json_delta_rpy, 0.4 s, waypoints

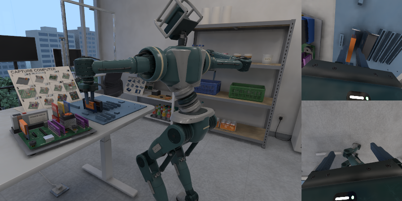R 140 -498 188, 1 1 -100, -91 -42 -2, 110. L 410 407 83, 1 0 -100, 24 -97 0, 28. Base. Camera -645 826 413, 72 -64 -28, -66 -75 3

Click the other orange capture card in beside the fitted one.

{"right": {"position": {"x": 0.2, "y": -0.3, "z": -0.4}}, "left": {"position": {"x": 0.0, "y": 0.0, "z": -12.0}, "rotation": {"roll": -0.2, "pitch": 0.6, "yaw": -0.1}}}
